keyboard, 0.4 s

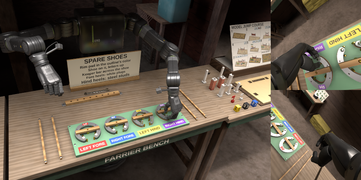R -301 619 789, 1 100 0, 70 0 -72, 10, tips 17 29 106, 17 65 108, 7 43 74, -10 40 66, -22 39 59. L 249 862 969, -21 93 31, -52 -38 76, 18, tips 15 -30 125, 24 -64 126, 6 -63 125, -10 -40 66, -21 -39 60. Base. Camera 920, 4 59 81, 100 -7 0

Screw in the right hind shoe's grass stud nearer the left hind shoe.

L> d1 f7 w1 q36
